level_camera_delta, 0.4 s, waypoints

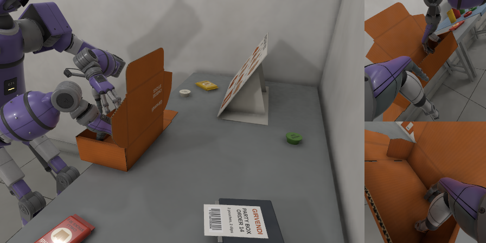R -197 468 677, -1 100 0, 99 1 14, 61, tips 15 10 124, 21 86 125, 4 85 125, -13 85 121. L -277 439 895, 17 97 -19, -65 25 72, 90, tips 15 8 124, 21 -75 129, 1 -118 124, -13 -115 119. Base. Camera 1336, 0 47 88, 100 0 0

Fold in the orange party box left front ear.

R498506498500500502500t500500500i500500500m500502501r500500500 L502486500500500500496t500501500i501495499m511511500r500500500 B500500500
